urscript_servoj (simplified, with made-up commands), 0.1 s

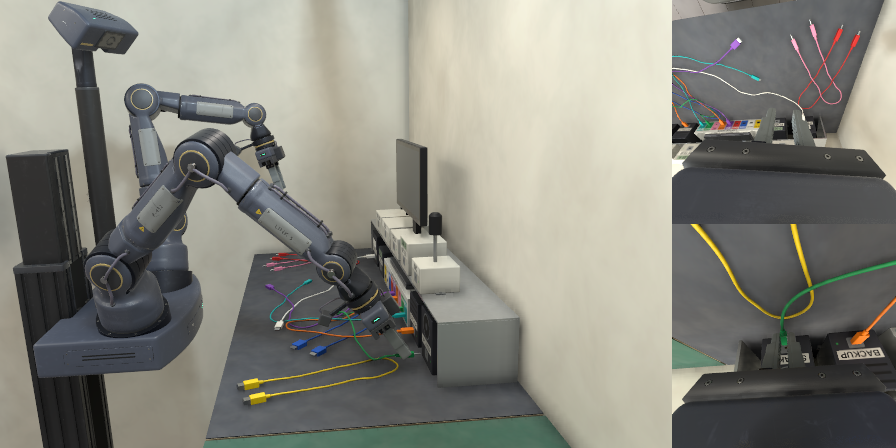R joints 12 42 -10 84 -3 16 -19, 639 -367 37, 55 -1 -83, 2 100 0, 9. L joints 52 -10 41 102 -6 65 -24, 398 310 275, 30 -7 -95, 20 98 0, 24. Torso joints 455. Base. Camera 447 -1372 521, 7 97 -22, 100 -8 -4
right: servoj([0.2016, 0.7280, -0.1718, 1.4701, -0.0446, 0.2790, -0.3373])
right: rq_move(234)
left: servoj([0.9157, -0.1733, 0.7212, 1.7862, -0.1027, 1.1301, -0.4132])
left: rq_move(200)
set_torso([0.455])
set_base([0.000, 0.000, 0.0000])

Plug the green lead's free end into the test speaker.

right: servoj([0.2055, 0.7300, -0.1673, 1.4698, -0.0437, 0.2718, -0.3397])
right: rq_move(255)
set_base([0.000, 0.000, -0.0001])
